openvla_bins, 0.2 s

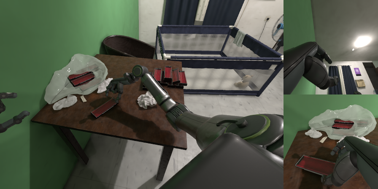R -188 17 834, -39 90 18, -77 -43 48, 49, tips 18 10 148, 18 103 149, 7 52 88, -12 48 79, -25 46 71. L -376 34 397, 76 -40 51, 14 87 47, 28, tips 18 -23 148, 18 -88 149, 7 -51 89, -11 -48 78, -25 -47 70. Camera 1382, 0 -74 -67

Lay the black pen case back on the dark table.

124 110 105 128 128 128 111 128 128 128 128 128 128 128 128 128 128 128 128 128 128 128 128 128 128 128 128 128 63 128 128 128 128 128 128 128 128 128 128 128 128 128 128 128
